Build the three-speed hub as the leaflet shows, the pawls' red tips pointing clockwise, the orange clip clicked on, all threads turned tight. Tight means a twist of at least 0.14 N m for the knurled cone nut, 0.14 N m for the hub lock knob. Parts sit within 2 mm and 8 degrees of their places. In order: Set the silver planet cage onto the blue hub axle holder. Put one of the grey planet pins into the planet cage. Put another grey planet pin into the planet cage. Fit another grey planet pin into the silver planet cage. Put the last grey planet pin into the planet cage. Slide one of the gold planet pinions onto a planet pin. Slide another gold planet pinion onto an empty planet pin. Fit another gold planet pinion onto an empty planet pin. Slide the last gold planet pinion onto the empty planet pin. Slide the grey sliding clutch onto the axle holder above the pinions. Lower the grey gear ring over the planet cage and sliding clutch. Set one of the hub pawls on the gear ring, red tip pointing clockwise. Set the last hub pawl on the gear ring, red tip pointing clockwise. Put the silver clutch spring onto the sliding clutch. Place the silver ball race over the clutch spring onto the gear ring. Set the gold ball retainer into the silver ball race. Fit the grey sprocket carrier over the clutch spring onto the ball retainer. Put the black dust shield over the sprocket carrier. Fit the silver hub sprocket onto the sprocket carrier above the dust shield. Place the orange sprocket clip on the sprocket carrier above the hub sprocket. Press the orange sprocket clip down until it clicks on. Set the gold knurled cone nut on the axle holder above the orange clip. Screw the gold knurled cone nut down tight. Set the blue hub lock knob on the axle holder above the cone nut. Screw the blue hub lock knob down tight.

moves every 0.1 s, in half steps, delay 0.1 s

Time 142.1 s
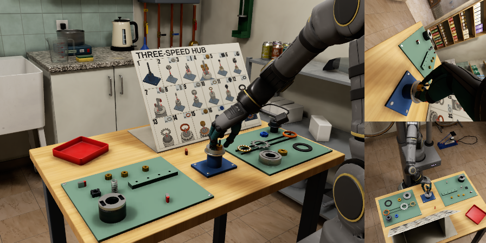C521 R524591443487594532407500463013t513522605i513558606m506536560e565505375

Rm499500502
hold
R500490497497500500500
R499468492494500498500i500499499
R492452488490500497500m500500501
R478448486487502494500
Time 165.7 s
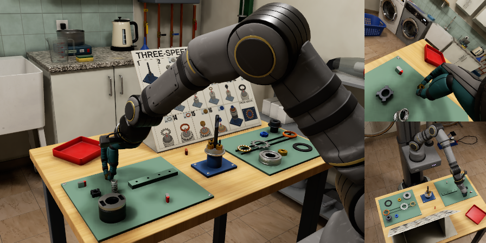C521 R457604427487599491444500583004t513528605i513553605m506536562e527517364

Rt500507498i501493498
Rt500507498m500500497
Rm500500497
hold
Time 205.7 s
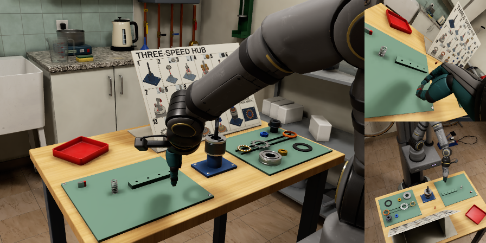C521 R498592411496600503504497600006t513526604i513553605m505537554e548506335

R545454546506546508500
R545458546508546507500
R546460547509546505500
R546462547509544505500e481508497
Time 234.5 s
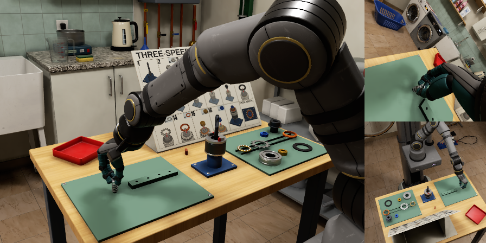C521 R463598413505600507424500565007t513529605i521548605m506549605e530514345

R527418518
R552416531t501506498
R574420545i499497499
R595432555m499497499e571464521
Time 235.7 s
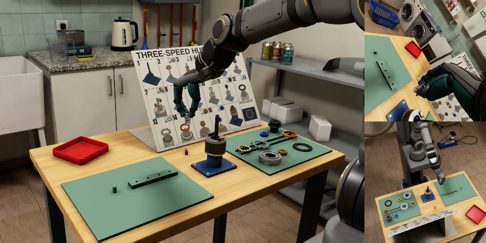C521 R507565439505600507423500564006t513529604i520548605m505549605e561501353

R591474554
R568492540
R544508525
R522512514
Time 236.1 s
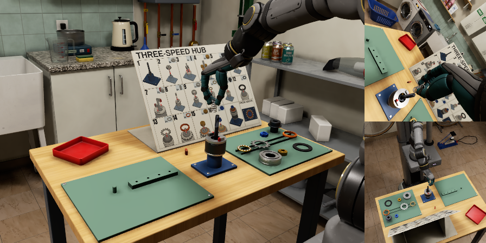C521 R520563446505600507424500564006t513529604i520548605m505549605e564501355

hold
hold
hold
R500500500
R500502500497500503500
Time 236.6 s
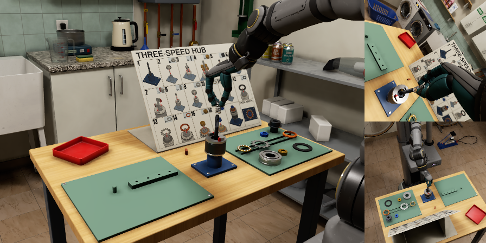C521 R522564447505600507424500565006t513529604i520548605m505549605e566501357

R500502500495500506500
R502502501495500506500
R502504501496500505500
R502508501
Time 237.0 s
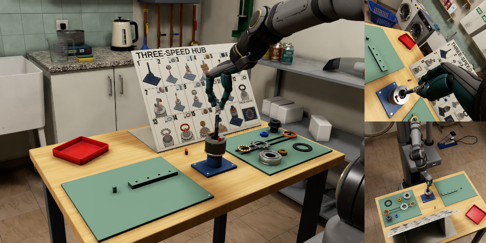C521 R522564447503600504424499564006t513529604i520548605m505549605e567501358

R500512500
R499512502
R499512502
R500508503
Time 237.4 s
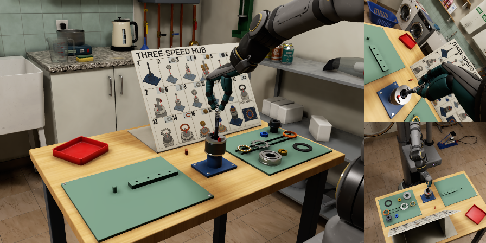C521 R522566447502600504424499565006t513529604i520548605m505549605e568501358

hold
R502502501
hold
hold
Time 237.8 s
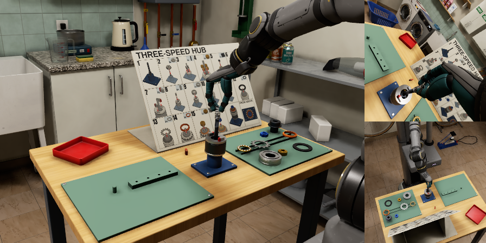C521 R522567447502600504424499565006t513529604i520548605m505549605e568501359

R500518500t500506499i499496499
R500536500
R500556500
R499564502
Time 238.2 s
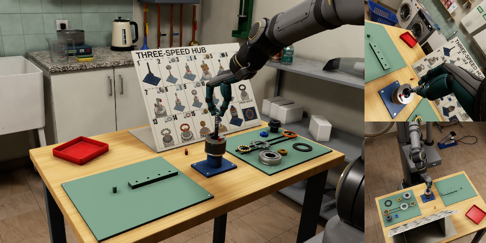C521 R522571447502600504424499565006t513529605i520547606m505549605e570501360

R499560502
R500546503
R502526501
hold
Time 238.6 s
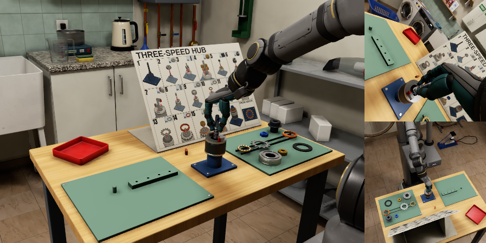C521 R522581447502600504424499565006t513529605i520547606m505549605e574503366

R500502500
hold
hold
hold
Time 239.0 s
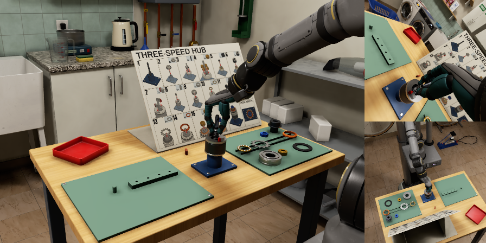C521 R522581447502600504424499565006t513529605i520547606m505549605e575503366

hold
Rt500503499i499498499m500498499
Rt499500500i500499500m500499500
Rt500499500i500501500m500501500
Rt500499500i500502500m500502500
Rt500498500i500503500m500503500
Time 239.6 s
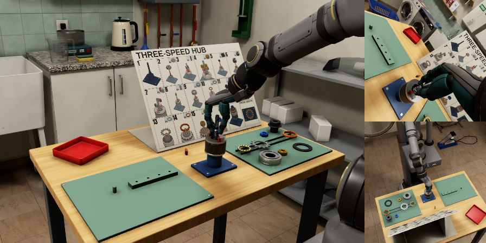C521 R522581447502600504424499565008t512528605i520548606m505549605e575503366

Rt500497500i500503500m500503500
Rt500492500i500510500m500508500
Rt500488500i500514500m500513500
Rt500484500i500517500m500517500
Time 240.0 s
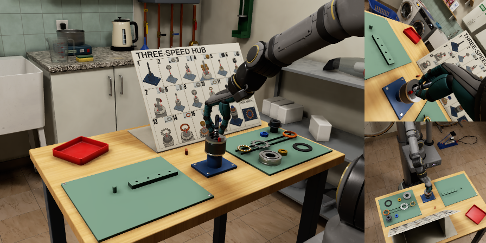C521 R522581447502600504424499565016t512525605i520552606m505554605e575503366

Rt500483500i500517500m500518500
Rt500482500i500518500m500518500
Ri500512499m501511500
hold
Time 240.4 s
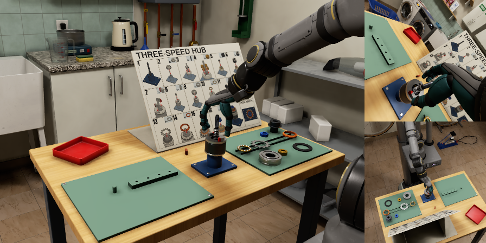C521 R522581447502600504424499565057t512505605i520574606m505575606e575503366

hold
R503496505500502500500m500501500
R509490511e494500498
R524488521500504500500
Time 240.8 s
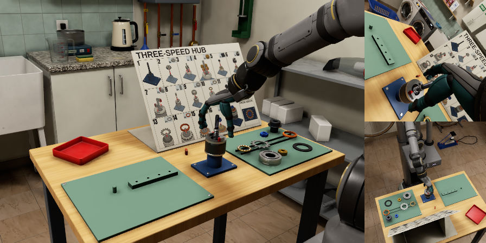C521 R522581447502600504424499565070t512498605i520580605m506580605e575503366

R544490532499508502500
R568500540499512502500
R592516540496516502500
R607532531496520502500
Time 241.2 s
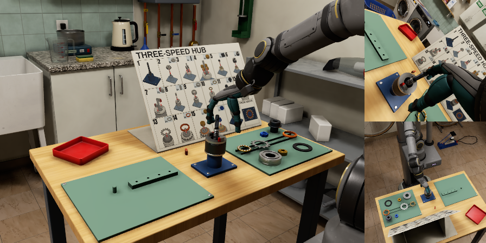C521 R528580452502600503427499568070t512498605i520580605m506581605e576504367

R615546519496522502500e533506505
R613554510497522500500
R605558503499520502500
R588556502499518502500
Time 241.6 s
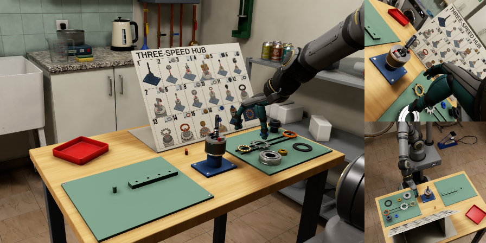C521 R548587456501600501436500576070t512498605i520580605m506581605e583505369

R564550499499514502500
R537538500
hold
R504508501
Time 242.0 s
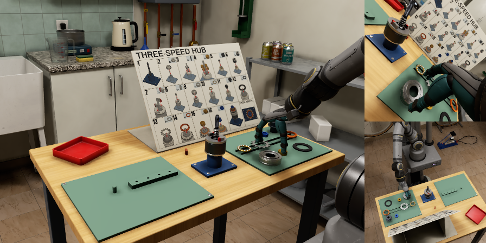C521 R560596456499600500443500582070t512498605i520580605m506581605e589508371

hold
hold
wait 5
R496512499
R493524496
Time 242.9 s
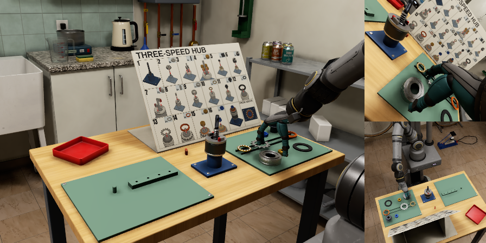C521 R561597456500600500443500582070t512498605i520580605m506581605e590508371

R493532496
R495532496
R498522499
hold
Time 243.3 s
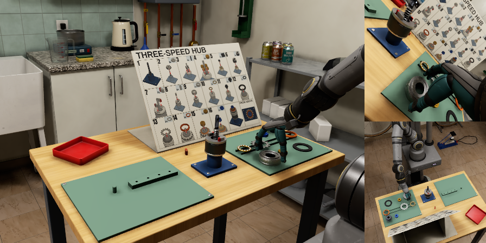C521 R560602455500600500443500582070t512498605i520580605m506581605e591509373

hold
hold
Ri500496501m500498500
Rt500506500i500493501m500492500
Rt500510499i500494500m500489500
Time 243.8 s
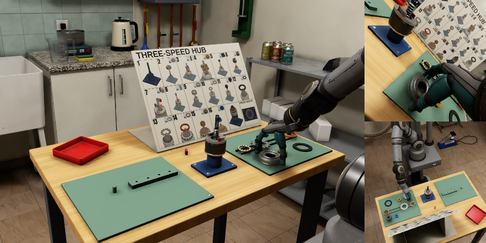C521 R560603455500600500443500582069t512498605i520579605m506580605e592510374

Rm500495500
Rt500502500i500497500m500500499
Rt500502500i500499500m500498499
Rt501512500i499494500m500492499
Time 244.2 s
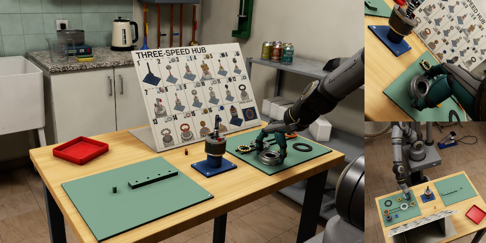C521 R560603455500600500443500582057t512505605i520573605m506574605e592510374

Rt501522498i499490500m500488499
Rt502525497i499488499m500487498
Rt502526496i499487499m500486498
hold
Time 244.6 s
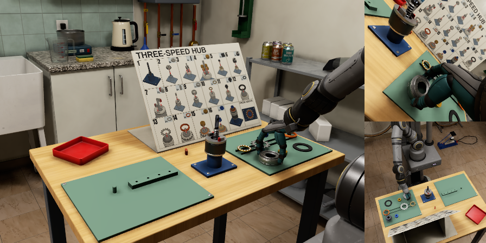C521 R560603455500600500443500582053t513507605i520572605m506572605e592510374

hold
R499494502
R494476500
R487450500501500498500
R468422494501500496500
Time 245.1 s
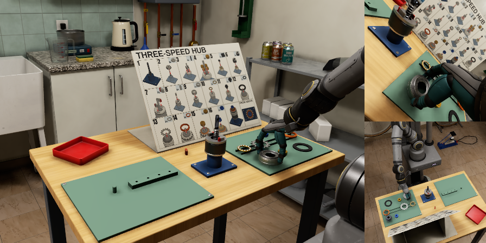C521 R560602455500600500443500582052t513507605i520572605m506572605e591509373

R449402488502502494500
R429392484502500494500
R418392482504500495500
R409398480504500495500
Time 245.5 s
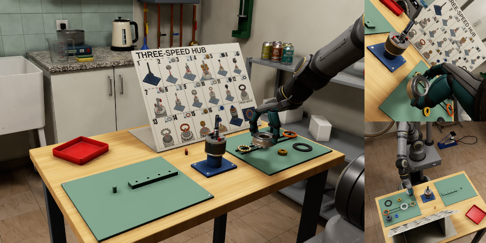C521 R552586454503600502443500582052t513507605i520572605m506571605e580503364

R406402480504500495500e393494440
R402412479502500494500
R403424481504500495500
R413452481503500497500
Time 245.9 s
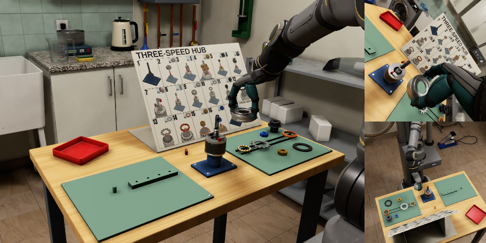C521 R534567449506600504443500582052t513507605i520572605m506571605e558502351

R426482484503500497500
R448516490
R470540495t500525496
R487568500
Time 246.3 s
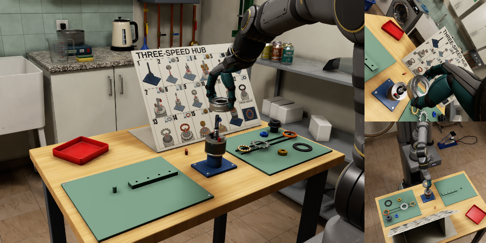C521 R523564447508599506443500583052t513507605i520572605m506571605e554502349

R496584502
R500580503
R502564501
R500538500
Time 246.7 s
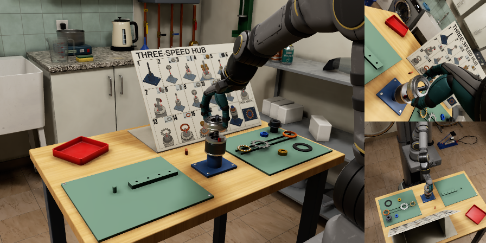C521 R521578447508599506444500583052t512507605i520572605m506572605e555502355

hold
hold
hold
hold
R500500500501500498500
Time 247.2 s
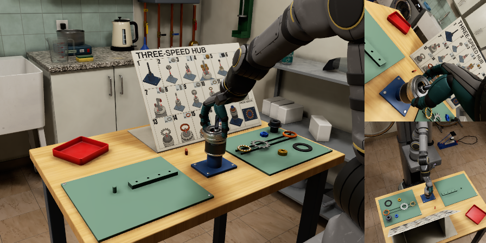C521 R521582446508599506443500582052t512507605i520572605m506572605e554503355

R499502502503500497500
R497504500
R499506502
R502504501501500498500
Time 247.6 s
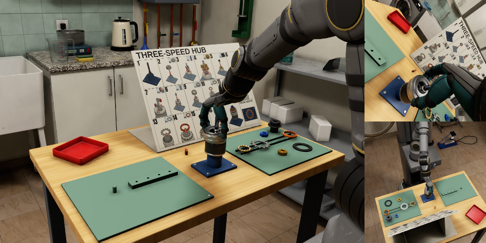C521 R520583446510599507443500582052t512507605i520572605m506572605e554503355

R505502504
Rt502525496
R505500504
R505500504496500505500
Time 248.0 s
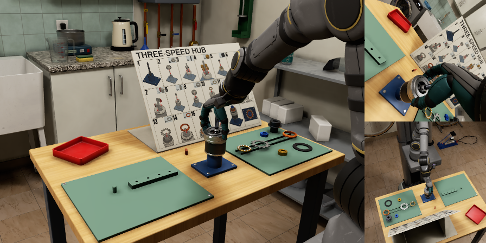C521 R521583447510599508443499582052t512507605i520572605m506572605e553503355

R505502504492500509500
R505502504491500513500
R505502504491500513500t502524497i499488499
R503502503494500510500
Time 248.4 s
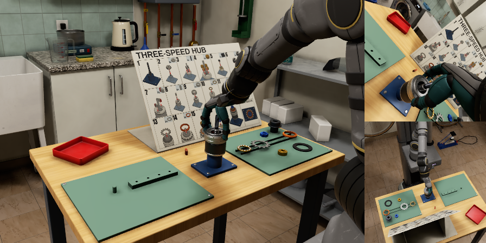C521 R521584447505600504443500582052t512507605i520572605m506572605e555503357

R500504503
R499506502
hold
hold
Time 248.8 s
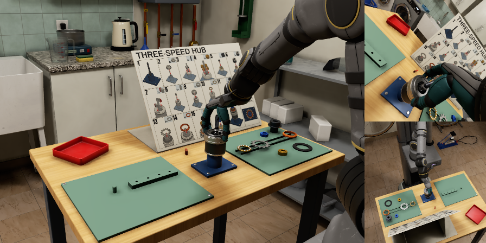C521 R521584447501600502443500582052t512506605i521571605m506571605e555503359

hold
Rt501513499i499494500m500494499
Rt501500500i500499500m500499500
Rt500499500i500501500m500501500
Rt500499500i500502500m500502500
Rt500499500i500502500m500502500
Rt500498500i500503500m500503500
Rt500494500i500506500m500506500
Rt500495500
